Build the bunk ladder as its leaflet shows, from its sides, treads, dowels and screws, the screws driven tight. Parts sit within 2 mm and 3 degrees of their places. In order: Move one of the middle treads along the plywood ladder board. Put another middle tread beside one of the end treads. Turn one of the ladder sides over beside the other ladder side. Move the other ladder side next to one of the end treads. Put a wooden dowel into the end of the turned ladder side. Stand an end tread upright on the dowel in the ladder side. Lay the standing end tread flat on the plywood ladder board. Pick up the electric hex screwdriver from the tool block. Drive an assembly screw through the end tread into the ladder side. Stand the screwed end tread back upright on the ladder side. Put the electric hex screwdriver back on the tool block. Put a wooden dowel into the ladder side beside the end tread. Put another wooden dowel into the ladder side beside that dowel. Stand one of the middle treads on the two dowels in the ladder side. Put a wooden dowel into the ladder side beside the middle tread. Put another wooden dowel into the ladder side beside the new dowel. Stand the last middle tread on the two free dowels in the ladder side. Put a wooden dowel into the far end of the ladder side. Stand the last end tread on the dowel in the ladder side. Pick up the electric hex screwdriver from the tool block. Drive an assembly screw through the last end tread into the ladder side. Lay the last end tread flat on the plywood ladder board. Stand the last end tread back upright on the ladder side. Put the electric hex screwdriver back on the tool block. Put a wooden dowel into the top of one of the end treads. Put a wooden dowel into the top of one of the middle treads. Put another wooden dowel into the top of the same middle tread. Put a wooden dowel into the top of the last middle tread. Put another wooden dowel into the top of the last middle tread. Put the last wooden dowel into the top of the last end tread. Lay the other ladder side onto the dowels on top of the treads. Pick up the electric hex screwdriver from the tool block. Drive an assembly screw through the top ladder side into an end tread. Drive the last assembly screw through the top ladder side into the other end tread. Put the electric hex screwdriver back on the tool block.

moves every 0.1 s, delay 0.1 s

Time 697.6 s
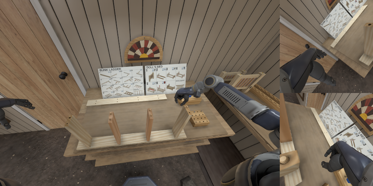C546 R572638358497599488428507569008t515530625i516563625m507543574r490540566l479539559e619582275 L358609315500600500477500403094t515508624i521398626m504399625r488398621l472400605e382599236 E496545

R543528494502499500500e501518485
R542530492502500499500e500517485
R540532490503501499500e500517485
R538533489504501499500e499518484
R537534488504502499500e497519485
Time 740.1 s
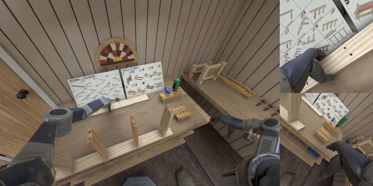C546 R623653321499600500454500589096t515488623i521603625m504606625r488607622l472603603e595626241 L432689388501600500533499406063t516492625i521414625m504414625r488415621l473420609e420595299 E496545

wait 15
Rt500506501i500499500m500497500r500497500l500497501 L500496499
Rt500507501i500497500m500495500r500495500l500496502 L500490499
Rm500495500 L500480499
Ri500501499m500495500r500496500 L501469497502500500500e483478501
Rm500496500r500496500 L502458494503500500500e477471500
L504451491503501499500e474470497
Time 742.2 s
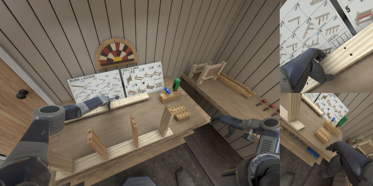C546 R623653320499600500454500589087t515495624i521595627m504599625r488600622l473596606e595626240 L433675386501600503533502406063t516492625i521414625m504414625r488415621l473420609e412587298 E496545

Rt500502501i500508498m500499500 L505448488504501498500e472470492
Rt500500501i500504498 L506447486505501497500e473470489
Ri500502498 L506447484504501496500e475472487
L506446482504501494500e475473483
Rt500500499 L506447481505500493500r500510499e476474480
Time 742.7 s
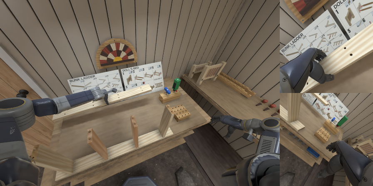C546 R623653320499600500454500589088t515495625i521598625m504599625r488599622l473596606e595626241 L437650380507599510532507405063t515492625i521414625m504414625r488415621l473420609e397571291 E496545

L506447480505500492500e478474480
Re502502501 L506449479505501491500e479478477
L506450478505501489500e479482473
L506451477506502486500e479486469
L506453476507502484500e478491464
